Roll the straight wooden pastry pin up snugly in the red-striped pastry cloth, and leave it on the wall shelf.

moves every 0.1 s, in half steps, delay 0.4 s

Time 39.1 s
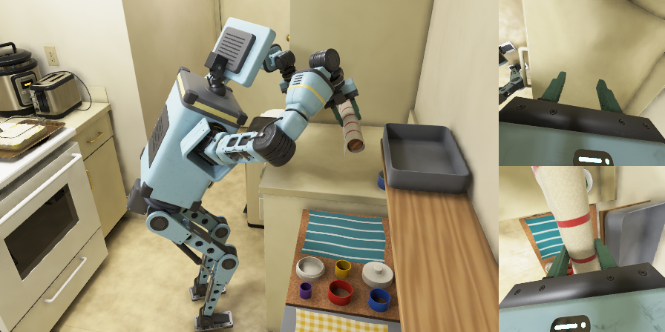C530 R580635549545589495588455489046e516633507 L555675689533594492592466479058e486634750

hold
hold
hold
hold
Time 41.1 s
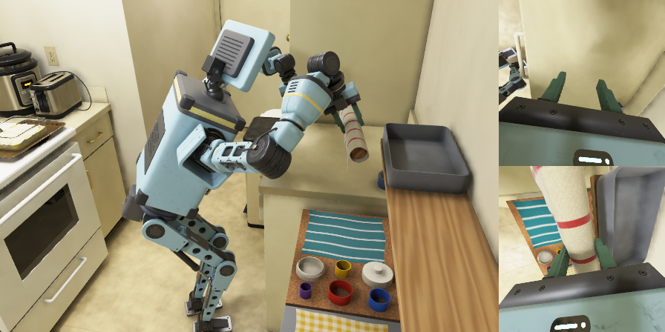C530 R577632531547588495588453489046e511634491 L554675677533594492592466479058e484634736

B487464500
B486463499
B486462499
B485461500
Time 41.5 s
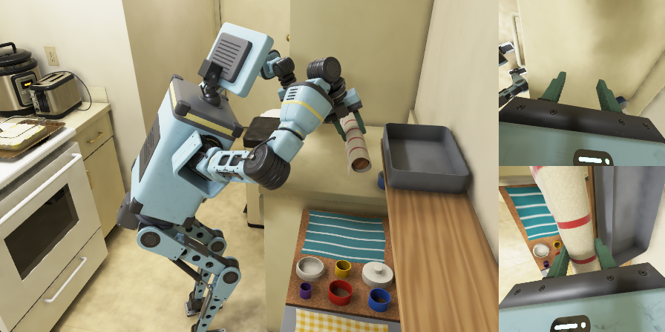C530 R575632518547588495588453489046e509634477 L552675663533594492592466479058e482634722

B485460500
B485460500
B486461499
B486462499
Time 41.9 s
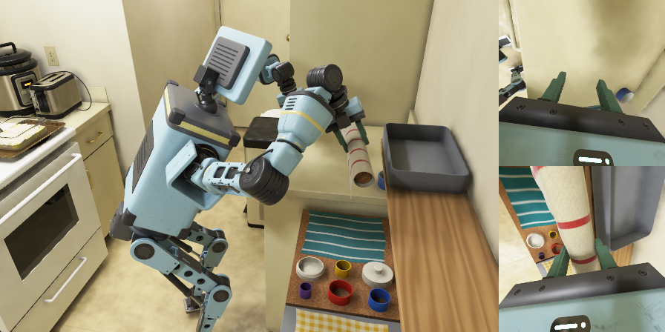C530 R573632498547588495588453489046e507634459 L549675644533594492592466479058e480634705

B486462500
B486462500
B487464500
B487465500
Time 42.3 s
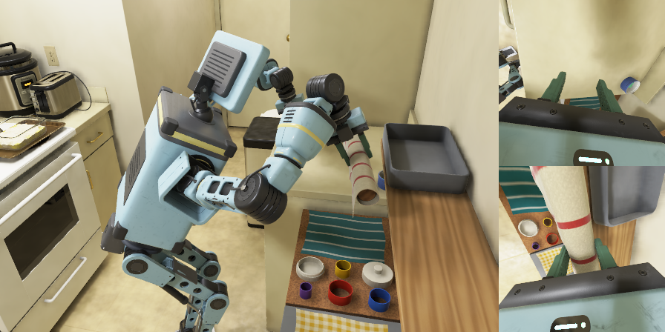C530 R570632480547588495588453489046e504634441 L547675625533594492592466479058e478634687

B487467500
B488469499
R498496500 B489471499
B490473500
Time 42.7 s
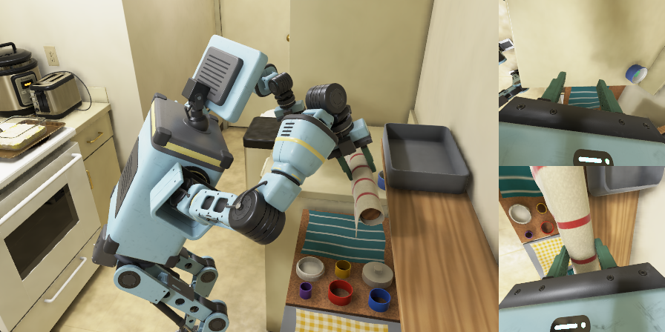C530 R568632464547588495588453489046e502634424 L545675610533594492592466479058e476634669

B491475500
B492478500
B493481500
B494484500
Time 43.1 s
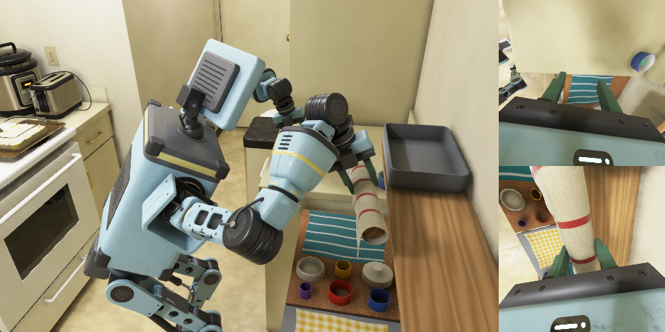C530 R566632448547588495588453489046e500634409 L543675593533594492592466479058e474634655

B495487500
B497490500
B498493500
hold
